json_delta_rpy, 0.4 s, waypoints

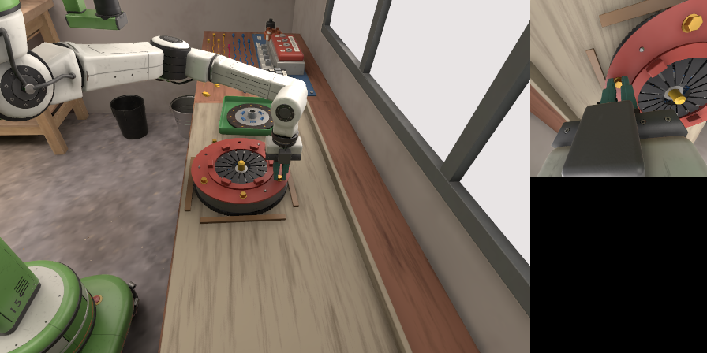R 813 192 114, 0 0 -100, -100 -5 0, 13. Base. Camera 734 -451 696, 4 73 -68, 100 0 6

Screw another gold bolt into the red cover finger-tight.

{"arm": {"position": {"x": 0.1, "y": 0.0, "z": -0.2}, "rotation": {"roll": 0.0, "pitch": 0.0, "yaw": -51.1}, "grip": 0.08}, "base": {"forward": -0.1, "left": 0.1, "turn_left": 0.0}}
